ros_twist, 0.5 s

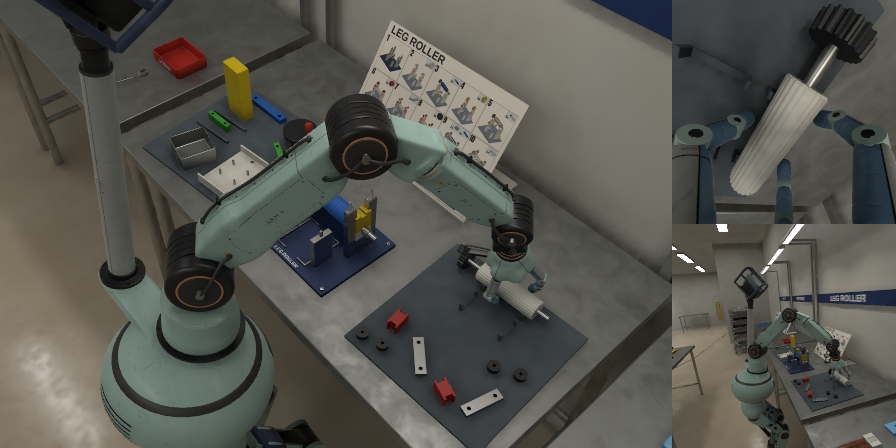R 496 -299 897, 25 1 -97, 97 6 25, 75, tips 0 -46 147, 39 23 147, -39 23 147. Base. Camera -339 -729 2076, 43 50 -75, 76 -65 0

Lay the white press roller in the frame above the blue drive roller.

twist: {linear: {x: 0.000, y: 0.000, z: -0.001}, angular: {x: 0.00, y: 0.00, z: 0.00}}
gripper: {position: 0.051}
thumb: {thumb_x: 0.000, thumb_y: 0.023, thumb_z: -0.001}
index: {index_x: -0.020, index_y: -0.011, index_z: 0.000}
middle: {middle_x: 0.020, middle_y: -0.011, middle_z: 0.000}
cmd_vel: {linear: {x: 0.000, y: 0.000}, angular: {z: 0.000}}
